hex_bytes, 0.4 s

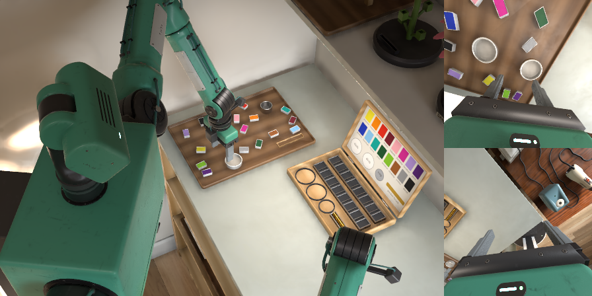R 217 1272 621, 0 100 0, -12 0 -99, 110. L -54 1451 1197, 0 100 0, 61 -1 -79, 64. Camera 1509, -3 77 64, 100 4 0

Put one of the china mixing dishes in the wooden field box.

8008008008008008000008A98FA8118098010EE6B7
